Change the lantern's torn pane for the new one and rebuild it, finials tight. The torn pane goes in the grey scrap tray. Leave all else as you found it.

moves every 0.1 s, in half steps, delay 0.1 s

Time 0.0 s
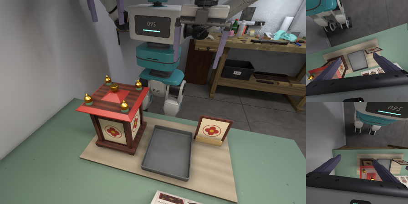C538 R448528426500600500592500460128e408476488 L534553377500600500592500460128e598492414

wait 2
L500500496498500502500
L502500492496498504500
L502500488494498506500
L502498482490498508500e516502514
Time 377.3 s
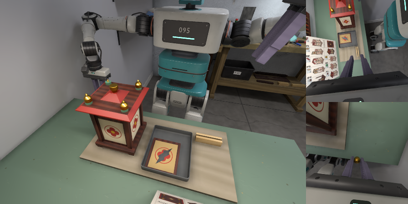C538 R427613413500600499403500523025e407536485 L570538352470595508525500597028e648509379

R511438484501416502500
R511450484501398502500
R515448482502394499500
R516444476502392499500
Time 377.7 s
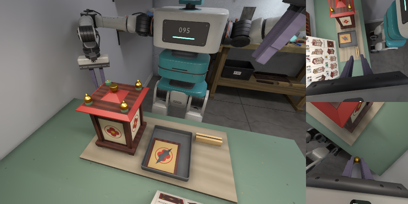C538 R429600410500600500411500455025e406533481 L570538351470595508525500597028e648509379

R518442475500392500500e500470469
R519440474500392500500e501470467
R519438474500392500500e502474464
R519442474502392499500e502476461
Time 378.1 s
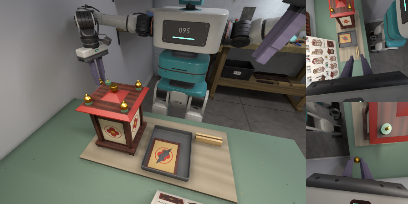C538 R434587404500600500472500404025e406528474 L570538351470595508525500597028e648509379

R517442474500392500500e505474462
R518448475500392500500e505476466
R518452475500392500500e507476465
R526454466500392500500
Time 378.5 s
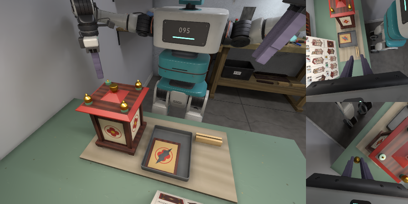C538 R437576398500600500551500414025e407522466 L570538351470595508525500597028e648510379

R535458453500392500500
R539470448501390502500
R538480447498392501500e518484438
R535488450500402500500e518488445
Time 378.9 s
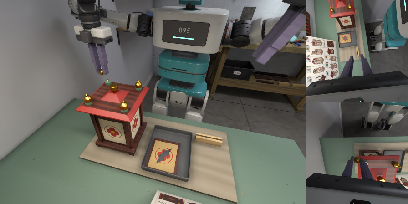C538 R444569389500600501595500469025e410519455 L570538351470595508525500597028e648509379

R531492458500416500500e517490455
R520498471500442500500
R511500484497468499500
R505500492497486499500
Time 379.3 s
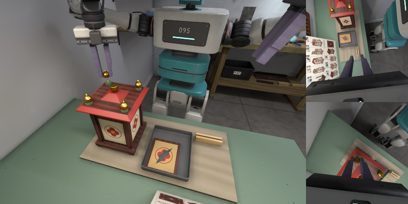C538 R450568381500600501598500522025e414517445 L570538351470595508525500597028e648509379

R502500496500494500500
R502500499500498500500
hold
hold
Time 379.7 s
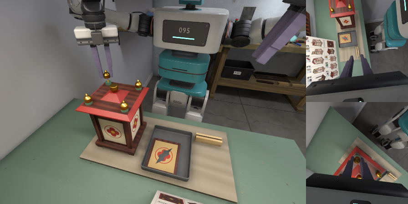C538 R451568381500600500596500527025e414517444 L570538351470595508525500597028e648509379

hold
hold
R500506500500496500500
R498512501500492500500
R498516501
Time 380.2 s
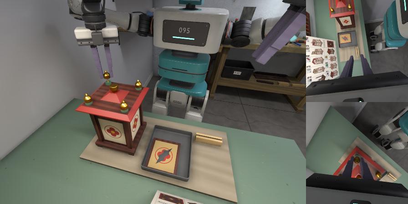C538 R450569381500600500596500529025e414518444 L570538351470595508525500597028e648509379

R500518500
R501516502
R500512500
hold
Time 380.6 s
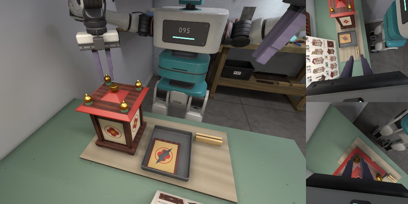C538 R451572381500600500595500530025e413519444 L570538351470595508525500597028e648509379

hold
hold
R500504500500548500500
R500504500500598500500e502488503
R498504501500616500500
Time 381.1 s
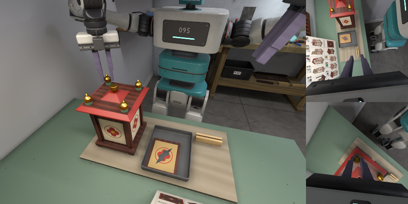C538 R451572381500600500600500506025e413518445 L570538351470595508525500597028e648509379

R498504501500618500500
R498504501500620500500e503486505
R498504501500620500500
R498504501500620500500
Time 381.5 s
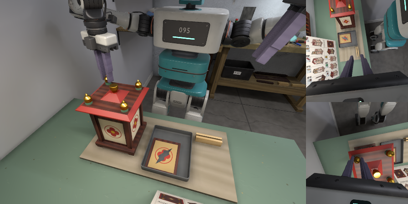C538 R451572381500600500576500435025e414516445 L570538351470595508525500597028e648509379

R498504501500620500500
R498504501500620500500e503484505
R498504501500620500500
R498504501500620500500
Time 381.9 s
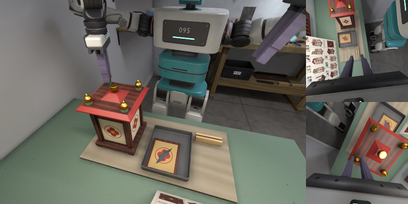C538 R451572381500600500485500401025e415512446 L570538351470595508525500597028e648509379

R498504501500620500500e504486507
R498502501500620500500
R498502501500620500500
R498502501500620500500e506482506
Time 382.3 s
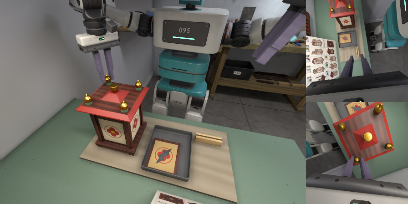C538 R451572381500600500414500450025e416510447 L570538351470595508525500597028e648510379

R498502501500620500500
R498502501500620500500
R498502501501618502500
R498502501501618502500e509478504
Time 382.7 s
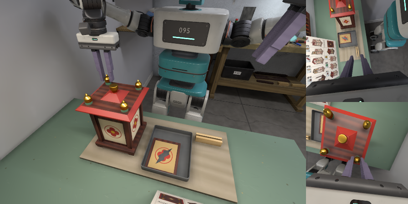C538 R451572381500600500407501536025e417506448 L570538351470595508525500597028e648509379

R498502501500620500500
R498502501500620500500
R498502501500618500500e511478503
R498502501500618500500
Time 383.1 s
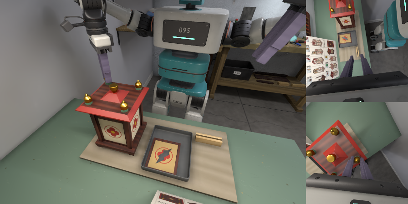C538 R451572381500600500470500595025e419501449 L570538351470595508525500597028e648509379

R498502501501612502510
R498502501501580502508
R498502501500540500500
R500500500500486500500
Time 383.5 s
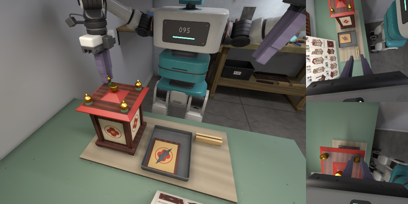C538 R450573381500600500538500593035e420499449 L570538351470595508525500597028e648509379

R502498499500438500500e497506499
R501500497500406500500
R499500498500390500500
R498500501500384500500
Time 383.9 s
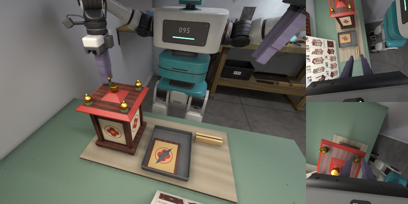C538 R451573381500600500489500599033e419502449 L570538351470595508525500597028e648509379

R500500500500382500500e492516498
R500500500500380500500
R502500499500380500500
R500500500500382500500
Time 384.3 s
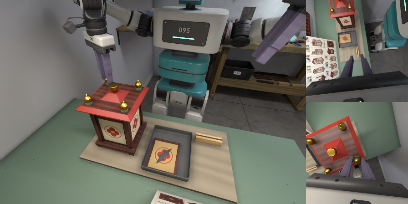C538 R450572381500600500416500554033e417506448 L570538351470595508525500597028e648509379

R500500500500382500500e495514496
R500500500500382500500
R500500500500382500500
R500500500500382500500e495512496
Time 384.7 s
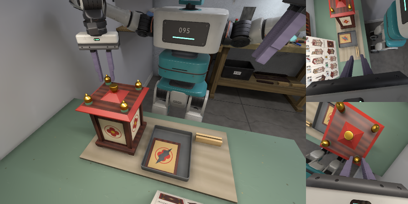C538 R451572381500600500405500468033e415510447 L570538351470595508525500597028e648510379

R500500500500380500500
R502500499500380500500
R500502500501382502500
R500500500501382502500e498510497
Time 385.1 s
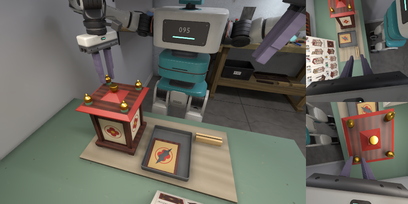C538 R451573381500600500466500406033e414513446 L570538351470595508525500597028e648509379

R500500500502382499500
R500498500502382499500
R500500500500382500500e498510497
R500500500500380500500
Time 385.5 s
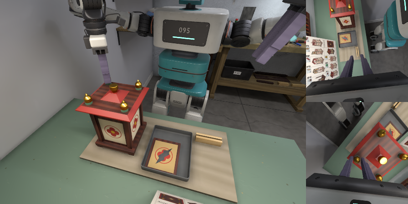C538 R451572381500600500552500414033e414516445 L570538351470595508525500597028e648509379

R500500500500380500500
R500500500500382500500e498510497
R500500500500388500486
R501500502501420502500
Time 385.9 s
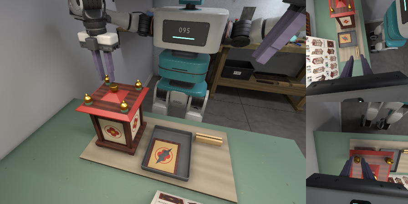C538 R451572381501600500599499486033e413518445 L570538351470595508525500597028e648509379

R500500500501462502500
R500500500500514500500
R500500500498560501500e501488506
R500500500498594501500
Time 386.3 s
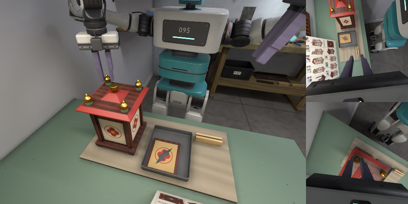C538 R451572381500600500600500500025e413518445 L570538351470595508525500597028e648509379

R500500500500612500500
R500500500500618500500
R500500500500618500500e503486505
R500500500500618500500
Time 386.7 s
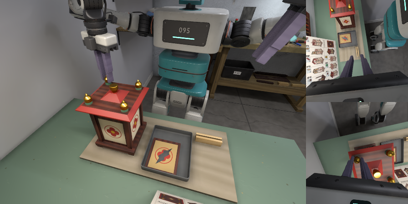C538 R451572381500600500567500426025e414515445 L570538351470595508525500597028e648510379

R498500501500618500500
R498500501500620500500e501486509
R498500501500620500500
R498500501498618501500
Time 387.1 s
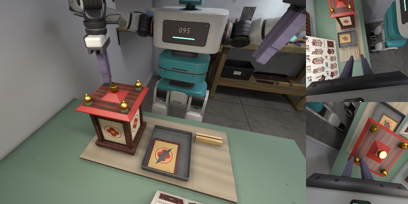C538 R451572381500600500484500401025e415513446 L570538351470595508525500597028e648509379

R498500501498618501500e504484507
R498500501500618500500
R498500501500620500500
R498500501500620500500e506482506
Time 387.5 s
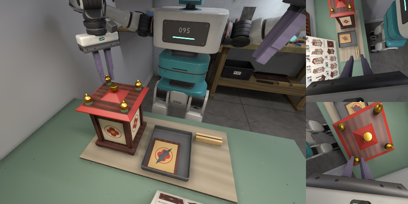C538 R451572381500600500413500450025e415510447 L570538351470595508525500597028e648509379

R498500501500618500500
R498500501500618500500
R498500501500618500500e509480504
R498500501500620500500
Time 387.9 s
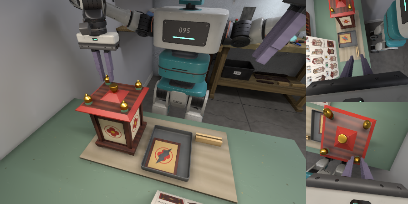C538 R451572381500600500407500536025e417506448 L570538351470595508525500597028e648510379

R498500501500620500500
R498500501500618500500
R498500501500618500500e511476503
R498500501500620500500
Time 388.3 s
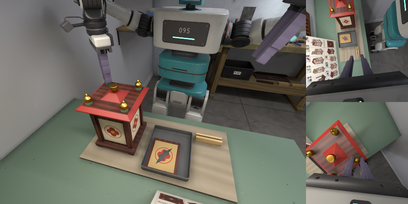C538 R451573381500600500470500595025e419502449 L570538351470595508525500597028e648509379

R500500500500612500510
R500500500500580500508
R500500500500544500500
R500500500500518500500
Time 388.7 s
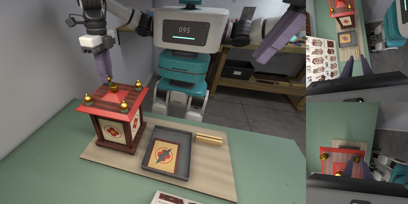C538 R451573381500600500539500592035e420499449 L570538351470595508525500597028e648509379

hold
R500500500
hold
hold
hold
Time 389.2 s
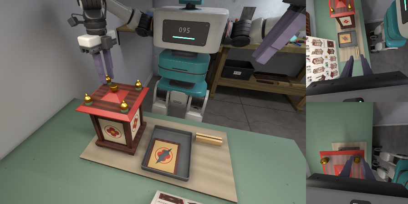C538 R451573381500600500543500590033e420499449 L570538351470595508525500597028e648509379

R500500500500466500500e502500499
R500500500500432500500
R500500500500406500500
R500500500500390500500
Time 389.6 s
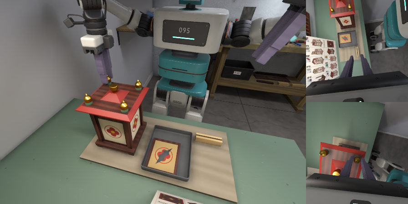C538 R451573381500600500500500600033e419501449 L570538351470595508525500597028e648509379

R500500500500382500500
R500500500500382500500e492516495
R500500500500382500500
R500500500500382500500
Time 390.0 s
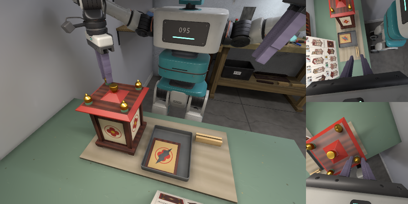C538 R451572381500600500422500563033e417505448 L570538351470595508525500597028e648509379

R500502500500380500500e493516497
R500502500500380500500
R500500500500382500500
R500500500500382500500
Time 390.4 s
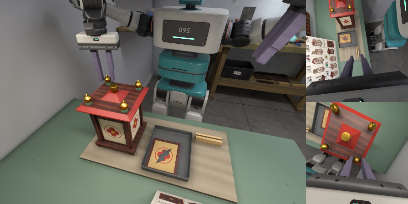C538 R451573381500600500402500479033e416509447 L570538351470595508525500597028e648509379

R500500500500382500500e496512498
R500500500500382500500
R500500500500382500500
R500500500500380500500e497512495
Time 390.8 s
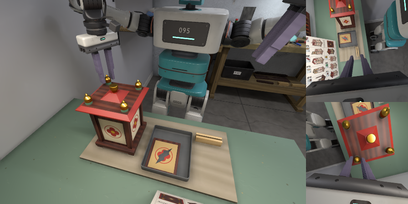C538 R451572381500600500455500411033e415513447 L570538351470595508525500597028e648510379

R500500500500380500500
R500500500500382500500
R500502500501382502500e497514495
R500500500501382502500
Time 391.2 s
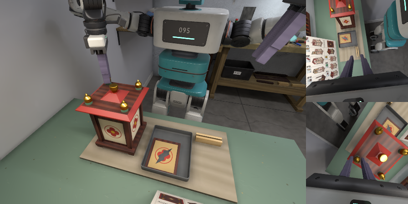C538 R451573381500600500542500409033e414515446 L570538351470595508525500597028e648509379

R500500500500382500500e500508496
R500500500502382499500
R500500500500382500500
R500500500500386500486e498510497
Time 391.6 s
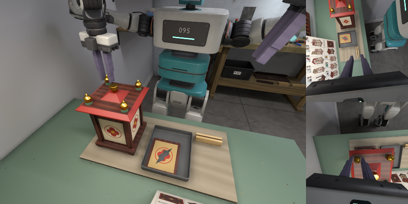C538 R451572381500600500597500476033e413518445 L570538351470595508525500597028e648510379

R500500500501418502500
R500500500500462500500
R500500500500516500500
R500500500500562500500
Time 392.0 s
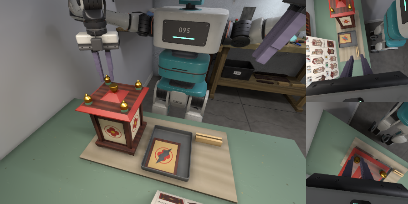C538 R451572381500600500600500506025e413519445 L570538351470595508525500597028e648509379

R500500500500594500500e502488503
R500500500500610500500
R500500500500616500500
R500500500500618500500e503486505
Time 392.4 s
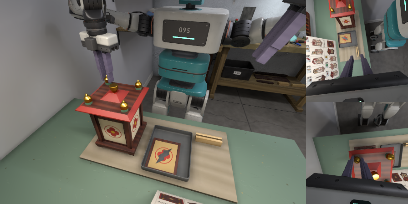C538 R451573381500600500575500434025e414517445 L570538351470595508525500597028e648509379

R500500500500620500500
R500500500500620500500
R500500500500618500500e503484505
R500500500500618500500
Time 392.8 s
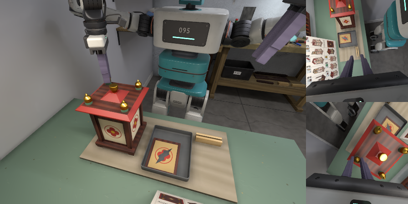C538 R451573381500600500496500400025e414513446 L570538351470595508525500597028e648509379

R500500500500618500500
R500500500500618500500e505486504
R500500500500620500500
R498500501500620500500
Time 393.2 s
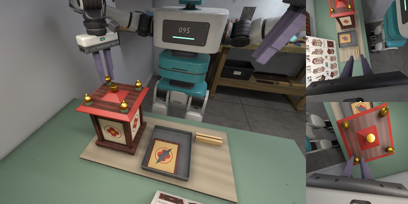C538 R451573381500600500419500441025e415511447 L570538351470595508525500597028e648510379

R498500501500618500500e506482506
R500500500500618500500
R500500500500620500500
R500500500500620500500e508482505
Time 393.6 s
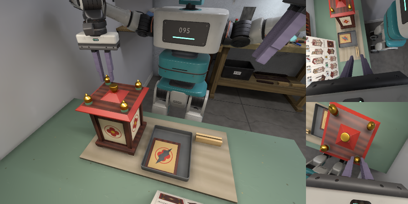C538 R451573381500600500403500526025e416507448 L570538351470595508525500597028e648509379

R498500501500618500500
R498500501500618500500
R498500501500618500500e509478504
R500500500500618500500
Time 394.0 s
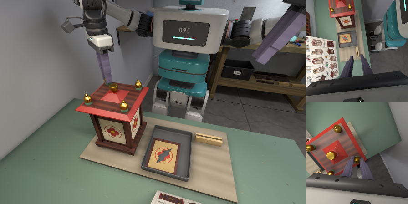C538 R451573381500600500459500591025e418503449 L570538351470595508525500597028e648509379

R500500500500620500500
R500500500500614500510
R498500501500580500508
R498500501500538500500
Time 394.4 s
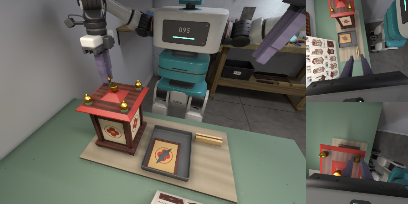C538 R451573381500600500535500594025e420500449 L570538351470595508525500597028e648509379

R498500501501484502500e503496501
R500500500500438500500
R502500499500408500500
R500500500500390500500
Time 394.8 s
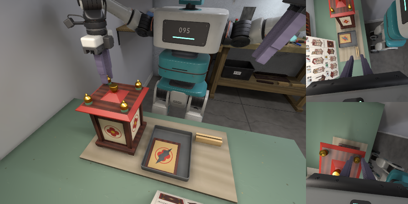C538 R451573381500600500500500600033e419501449 L570538351470595508525500597028e648509379

R500500500500382500500e491518496
R500500500500382500500
R500500500500382500500
R500502500500380500500e493516497
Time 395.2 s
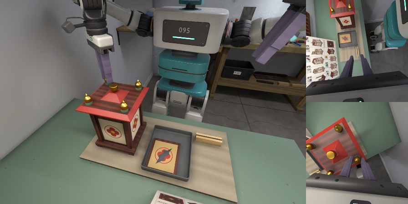C538 R451573381500600500422500563033e417506448 L570538351470595508525500597028e648509379

R500500500500380500500
R500500500500382500500
R500500500500382500500
R500500500500382500500e495514496
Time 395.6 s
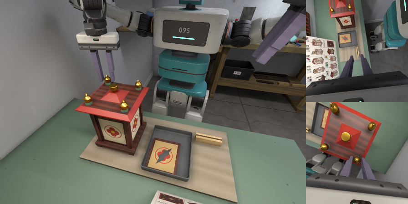C538 R451573381500600500402500479033e415510447 L570538351470595508525500597028e648509379

R500500500500382500500
R500500500500382500500
R500502500500380500500e497512495
R500500500500380500500
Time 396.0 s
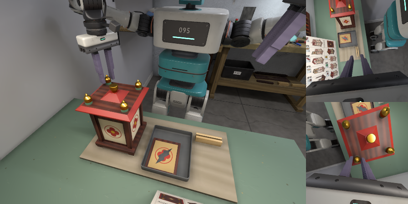C538 R450573381500600500456500410033e414513447 L570538351470595508525500597028e648509379

R500500500500382500500
R500500500501382502500e499510494
R500500500501382502500
R502500499500382500500
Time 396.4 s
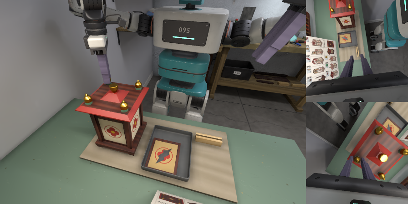C538 R451573381500600500542500409033e414515446 L570538351470595508525500597028e648509379

R500500500502382499500e498510497
R498500501501382502500
R500500500500380500500
R502500499500386500486
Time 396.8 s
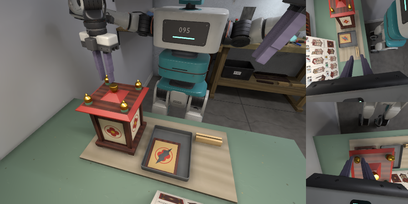C538 R451573381500600500597500476033e413518445 L570538351470595508525500597028e648509379

R500500500500420500500e501504497
R500500500501456502500
R500500500500482500500
R500500500500496500500
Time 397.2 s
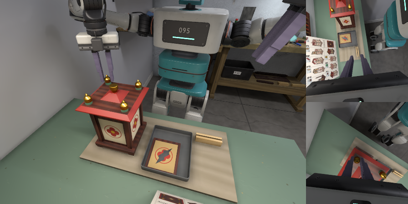C538 R451573381500600500599500517025e413519445 L570538351470595508525500597028e648510379

hold
hold
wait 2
R500500500500534500500
R500500500500570500500
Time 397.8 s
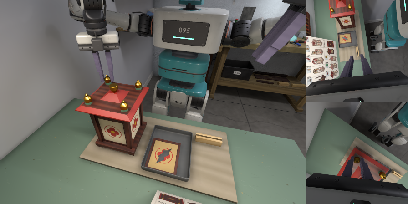C538 R451573381500600500599500514025e413519445 L570538351470595508525500597028e648509379

R500500500500594500500e502488503
R500500500500610500500
R500500500500618500500
R500500500500618500500e503486505
